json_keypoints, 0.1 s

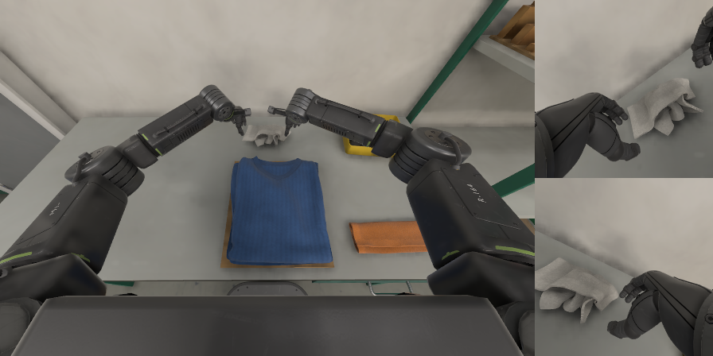R 669 -78 240, 9 15 -98, 96 -26 5, 40, tips 13 13 105, 18 66 105, 3 66 105, -11 66 102, -23 68 92. L 673 92 241, 4 -17 -98, -100 3 -5, 40, tips 13 -13 104, 17 -66 106, 3 -66 105, -11 -66 102, -23 -67 91. Base. Head 0 54. Camera 128 0 682, 58 0 -82, 0 -100 0
{"right": {"points": [658.4, -96.6, 357.8, 640.2, -70.6, 238.2, 698.5, -86.4, 241.2], "thumb": [12.7, 12.8, 104.5], "index": [17.8, 65.8, 105.3], "middle": [3.5, 65.9, 105.2], "ring": [-10.7, 65.6, 101.9], "little": [-22.9, 67.8, 91.8]}, "left": {"points": [667.8, 113.3, 358.8, 642.5, 93.4, 239.3, 702.8, 91.5, 242.2], "thumb": [12.6, -12.8, 104.4], "index": [17.3, -65.8, 105.5], "middle": [3.1, -65.7, 104.8], "ring": [-10.8, -66.2, 102.4], "little": [-23.5, -67.2, 91.5]}, "base": [0.0, 0.0, 0.000], "head": [-0.002, 0.951]}

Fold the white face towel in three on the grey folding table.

{"right": {"points": [684.3, -92.2, 321.6, 667.8, -63.1, 202.4, 724.8, -82.9, 205.0], "thumb": [12.9, 12.6, 104.5], "index": [17.8, 65.9, 105.3], "middle": [3.5, 66.0, 105.1], "ring": [-10.7, 65.8, 101.9], "little": [-23.0, 67.9, 91.8]}, "left": {"points": [697.0, 113.8, 321.9, 670.7, 92.3, 202.9, 730.9, 90.1, 205.3], "thumb": [12.7, -12.6, 104.4], "index": [17.3, -66.0, 105.5], "middle": [3.1, -65.8, 104.8], "ring": [-10.8, -66.4, 102.4], "little": [-23.4, -67.4, 91.4]}, "base": [-0.1, -0.1, 0.000]}
